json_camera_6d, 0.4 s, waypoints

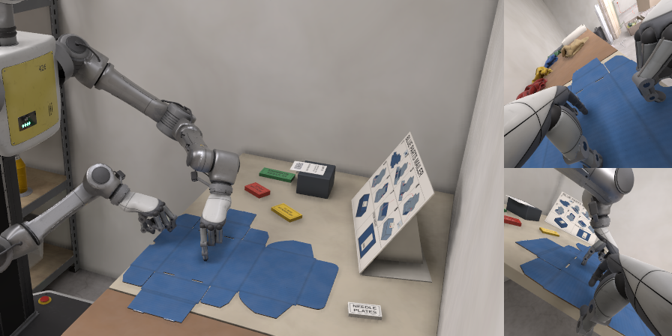R -258 181 1680, 29 84 47, 92 -11 -37, 24, tips 15 23 122, 17 79 124, 6 47 80, -11 43 71. L -119 218 1632, -4 91 42, 15 -41 90, 54, tips 11 -3 134, 16 -97 136, 7 -47 71, -11 -45 62. Base. Camera 1696, 5 -90 -43
{"right": {"position": [-0.258, 0.181, 1.680], "rotation": [0.260, -0.537, 0.803, 0.921, -0.111, -0.373], "gripper": 0.024, "thumb": [0.015, 0.023, 0.122], "index": [0.017, 0.079, 0.124], "middle": [0.006, 0.047, 0.080], "ring": [-0.011, 0.043, 0.071]}, "left": {"position": [-0.119, 0.218, 1.632], "rotation": [-0.987, -0.104, 0.120, 0.152, -0.408, 0.900], "gripper": 0.054, "thumb": [0.011, -0.003, 0.134], "index": [0.016, -0.097, 0.136], "middle": [0.007, -0.047, 0.071], "ring": [-0.011, -0.045, 0.062]}, "base": [0.000, 0.000, 0.000]}

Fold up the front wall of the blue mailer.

{"right": {"position": [-0.257, 0.190, 1.684], "rotation": [0.257, -0.537, 0.804, 0.924, -0.108, -0.367], "gripper": 0.024, "thumb": [0.015, 0.023, 0.122], "index": [0.016, 0.079, 0.123], "middle": [0.006, 0.047, 0.080], "ring": [-0.011, 0.044, 0.070]}, "left": {"position": [-0.123, 0.231, 1.642], "rotation": [-0.987, -0.107, 0.117, 0.151, -0.412, 0.898], "gripper": 0.059, "thumb": [0.010, 0.000, 0.134], "index": [0.016, -0.102, 0.136], "middle": [0.007, -0.047, 0.076], "ring": [-0.011, -0.044, 0.068]}, "base": [0.000, 0.000, 0.000]}
